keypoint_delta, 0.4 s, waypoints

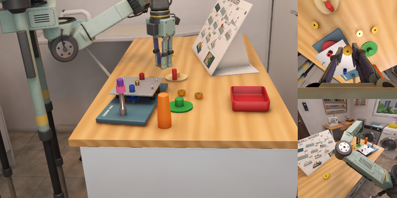R 23 353 1127, 0 100 -1, 70 0 -72, 26. Base. Camera 473, -3 40 92, 100 6 0

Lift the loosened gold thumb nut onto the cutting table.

R559544549516500502487500500 B500500500
